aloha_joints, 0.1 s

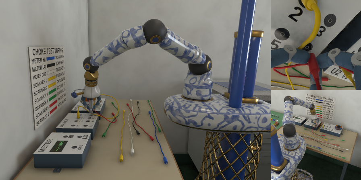R joints -39 62 -53 87 40 50 60, 601 -7 879, 7 -27 -96, 17 -95 27, 6, tips 0 -18 132, 6 5 131, -6 3 131. Torso joints 569. Base. Camera 413 1010 1210, -3 -98 -21, -100 3 3
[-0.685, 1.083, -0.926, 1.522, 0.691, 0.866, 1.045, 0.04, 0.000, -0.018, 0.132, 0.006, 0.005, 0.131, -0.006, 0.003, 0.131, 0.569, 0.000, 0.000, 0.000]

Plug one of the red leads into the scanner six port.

[-0.666, 1.073, -0.903, 1.530, 0.710, 0.857, 1.023, 0.00, 0.000, -0.008, 0.126, -0.005, -0.002, 0.122, 0.005, -0.003, 0.123, 0.569, 0.000, 0.000, 0.000]
